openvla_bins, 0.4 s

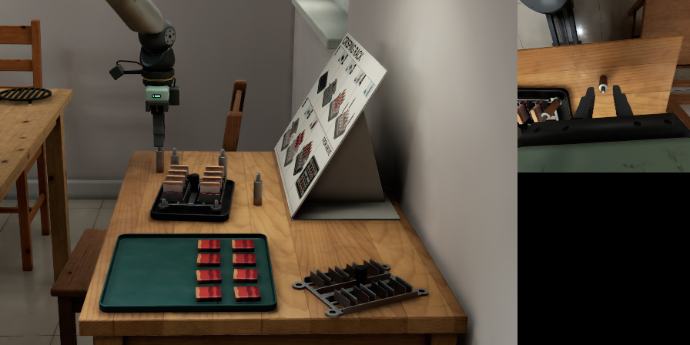R -214 -73 1757, -2 95 31, -6 -31 95, 30. Base. Camera 564, 2 -95 -31

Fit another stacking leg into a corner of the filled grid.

128 150 135 128 128 128 69 128 128 128
